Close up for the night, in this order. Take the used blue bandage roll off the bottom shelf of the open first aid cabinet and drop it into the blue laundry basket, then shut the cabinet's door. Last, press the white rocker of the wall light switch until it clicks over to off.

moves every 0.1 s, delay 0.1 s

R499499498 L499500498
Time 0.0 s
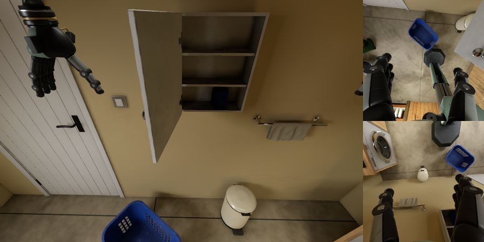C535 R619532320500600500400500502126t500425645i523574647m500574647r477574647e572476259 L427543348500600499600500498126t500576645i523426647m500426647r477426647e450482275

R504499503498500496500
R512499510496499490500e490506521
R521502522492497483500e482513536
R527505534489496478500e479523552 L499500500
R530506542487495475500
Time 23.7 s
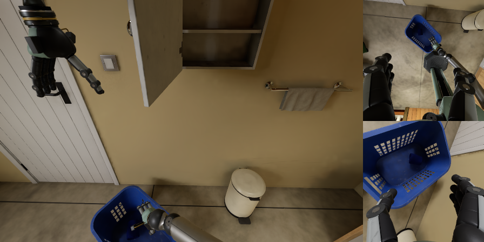C535 R455722339460585535459449576116t500432645i523566647m500566647r477566647e545634270 L426543348500600499600500498126t500576645i523426647m500426647r477426647e450482275

R510486492498500501500 L465492528503499515500t500492500i500508500m500508500r500508500
R514484490498500501500 L458492537503499520500t500490500i500510500m500510500r500510500
R516483488498500501500 L455492542504498523500t500490500i500510500m500510500r500510500
R517482487498500501500 L456491543504498524500t500491500i500511500m500511500r500511500
R518480487498500501500 L457491543504499526500t500493500i500511500m500511500r500511500
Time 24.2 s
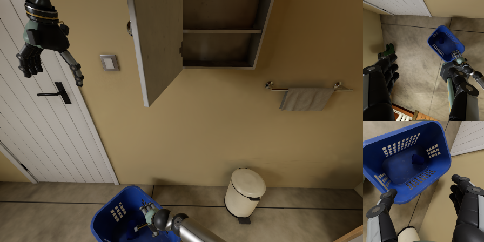C535 R462714334458585532460451578116t500432645i523566647m500566647r477566647e556638266 L404539366467594504594533502108t500564645i523439647m500439647r477439647e450490288

R517480486499500501500 L457492544505499527500t500494500i500511500m500511500r500511500e504537536
R517480486499501501500 L461492545505499529500t500494500i500511500m500511500r500511500e506541534
R518480485 L465493543505499530500t500493500i500511500m500511500r500511500
R518480485e520503489 L471494540506500530500t500492499i500511500m500511500r500511500
R518481486 L475495538506501530500t500491499i500512500m500512500r500512500
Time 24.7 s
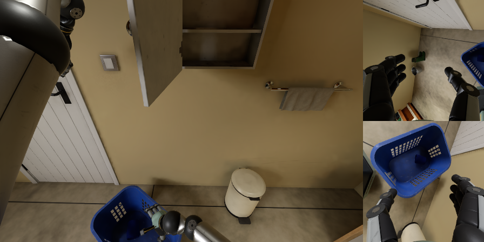C535 R472704326458585531461452579116t500432645i523566647m500566647r477566647e568641258 L381535390425566508567574508083t500555646i523455647m500455647r477455647e450509305

R515484488499501500500 L480496535506502529500t500490500i500512500m500512500r500512500
R513486489 L484497533507502529500t500490500i500512500m500512500r500512500
R509489492 L489497530507503530500t500490500i500512500m500512500r500512500
R507493494 L493498527507504530500t500490500i500512500m500512500r500512500
L498499524507505529500t500490500i500512500m500512500r500512500
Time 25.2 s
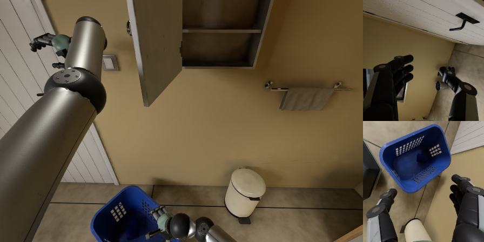C535 R479696321458585531462453579116t500432645i523566647m500566647r477566647e576642252 L370533409403517516520597515053t500542645i523472647m500472647r477472647e452533317

L502499520507505528500t500489500i500512500m500512500r500512500
L508499516507506529500t500488500i500511500m500511500r500511500
L512500512507507529500t500488500i500506500m500506500r500506500
L519500508507509528500t500487499i500505499m500505499r500505499
L524500504507510528500t500487500
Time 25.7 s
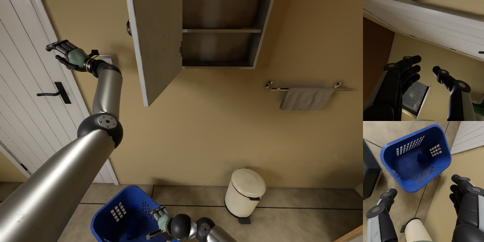C535 R479696320458585531462453580116t500432645i523566647m500566647r477566647e576642251 L373532419410466525473592527024t500527645i523486647m500486647r477486647e454560320

L530499499506512527500t500487500
L533498494505512526500t500493498i500505499m500505499r500505499
L539499489505513526500t500499499i500501500m500501500r500501500
L543499485504514526500t500498500
L547499482503515526500t500494498i500501499m500501499r500501499
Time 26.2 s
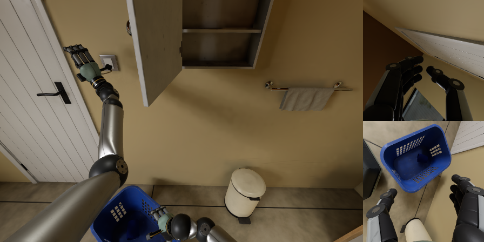C535 R479696320458585531462453580116t500432645i523566647m500566647r477566647e576642251 L392532418444426537442567545008t500516644i523490646m500490646r477490646e453592314

L548498478502516525500t500484494i500507497m500507497r500507497
L551498474501517525500t500499501i500499501m500499501r500499501e478538474
L554498471500517525500t500499500i500500501m500500501r500500501
L554498469500516524500t500505503i500495502m500496502r500495502
L556499467499516525500
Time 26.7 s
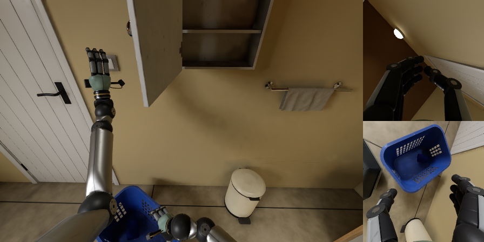C535 R479696320458585531462453579116t500432645i523566647m500566647r477566647e576642252 L421532407494412547435539565001t500510643i523491646m500491646r477491646e444615299

L555498466498516524500
L555498466498515523500m500499500
L556497465498515523500
L554497466497514522500e474500493
L549497469497512519500
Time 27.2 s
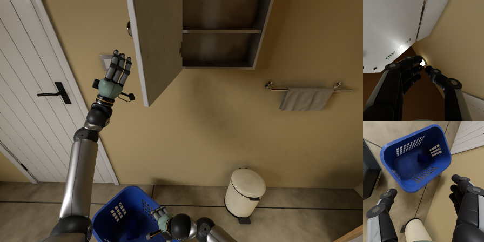C535 R479696321458585531462453579116t500432645i523566647m500566647r477566647e576642252 L452533389543422545444516581006t500512645i523489647m500489647r477489647e428624288

L540497475498510515500
L530497482498507512500
L520497487499505508500
L510498493500502504500
L503498497
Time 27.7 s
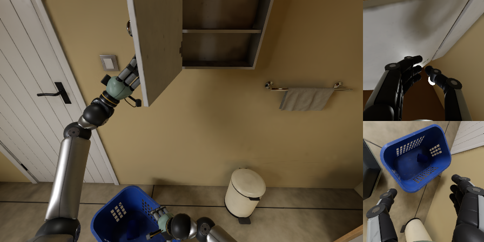C535 R479696321458585531462453579116t500432645i523566647m500566647r477566647e576642252 L470533380565436541453509588006t500512645i523489647m500489647r477489647e420623287

L501498498500500501500
hold
L502498498
L508498494500502502500
L516497490499503505500
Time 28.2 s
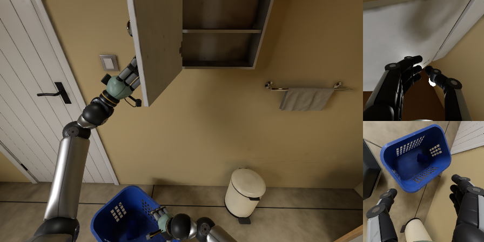C535 R479696321458585531462453579116t500432645i523566647m500566647r477566647e576642252 L470533379566437541454509588006t500512645i523489647m500489647r477489647e420622287

L526498488497504509500
L536499487497505511500
L543499487497505511500
L547499488496504511500
L551498491495503511500e511486518
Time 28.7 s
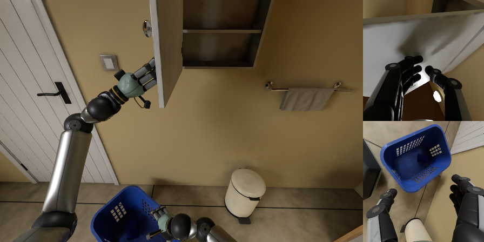C535 R479696321458585531462453580116t500432645i523566647m500566647r477566647e576642252 L488533373579451538460506591006t500512645i523490646m500489647r477489647e418618290

L552497496495503511500e516483522
L552498502495502510500
L552498508495500510500
L550498513495498509500
L550498517495496509500
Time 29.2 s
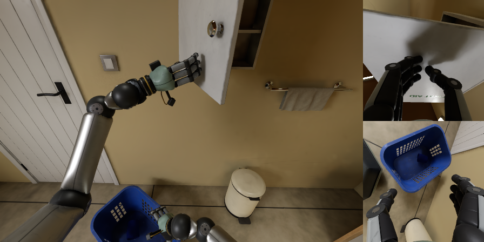C535 R479696321458585531462453579116t500432645i523566647m500566647r477566647e576642252 L516532375587471539461507592006t500512645i523489646m500489647r477489647e426609302

L547498522495495508500
L544497526496493508500
L541498531496492508500
L538498535496490508500
L533498539497489507500
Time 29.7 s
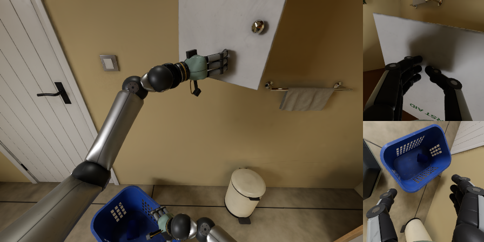C535 R479696321458585531462453579116t500432645i523566647m500566647r477566647e576642252 L540532390585488551450508586006t500512645i523489647m500489647r477489647e440595313

L528498541498488507500
L522498541499487506500
L517498539500487505500
L511499533500488504500
L507499525500490503500
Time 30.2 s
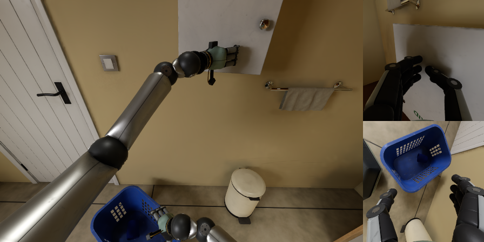C535 R479696320458585531462453579116t500432645i523566647m500566647r477566647e576642251 L552532412573499568432503573006t500512645i523489647m500489647r477489647e454577318

L503499517501493502500
L500498510501495501500
L499499504
L499498500500499500500
hold
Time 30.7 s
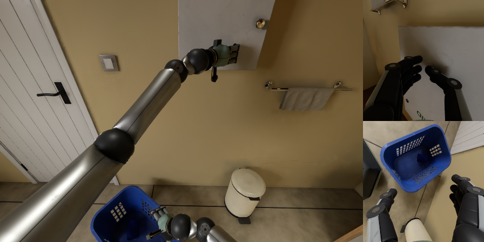C535 R479696320458585531462453579116t500432645i523566647m500566647r477566647e576642251 L554532420566500575425501566006t500512645i523489647m500489647r477489647e460571318

hold
hold
hold
L499499498
L499498497
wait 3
L490497487501499500500
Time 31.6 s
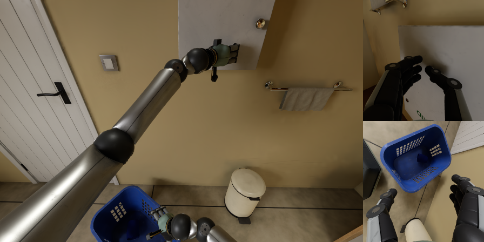C535 R479696320458585531462453579116t500432645i523566647m500566647r477566647e576642251 L554532419566501575425501566006t500512645i523489647m500489647r477489647e459571318

L477495476502498499500
L459498474503496498500e468533496
R499499499 L446502477503494498500e462535493
L438505484503493498500e458533490
L436505491503493499500e460526489
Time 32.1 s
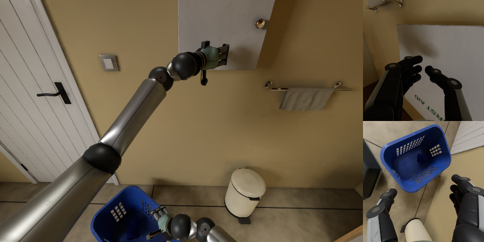C535 R479696320458585531462453579116t500432645i523566647m500566647r477566647e576642251 L538532410561497579421500561006t500512645i523489647m500489647r477489647e446584317

L435506498502492499500
L437505503501491498500
L436506508501490498500
L438505511501490499500
L438506515500490499500
